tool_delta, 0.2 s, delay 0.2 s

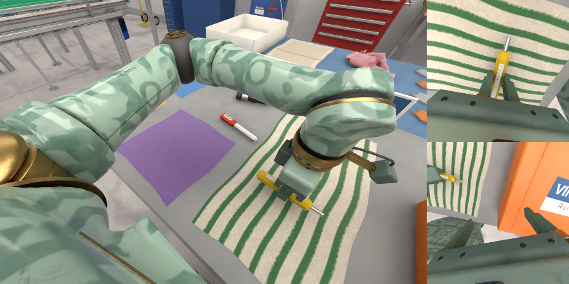R 307 163 -9, 0 100 0, 98 0 -19, 110. L 152 328 157, 0 100 1, -65 1 -76, 21. Base. Head 40 49. Camera 376, 0 75 66, 100 0 0

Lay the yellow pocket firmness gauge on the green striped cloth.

R498501501500500519500 L511503520500500500492 E499500
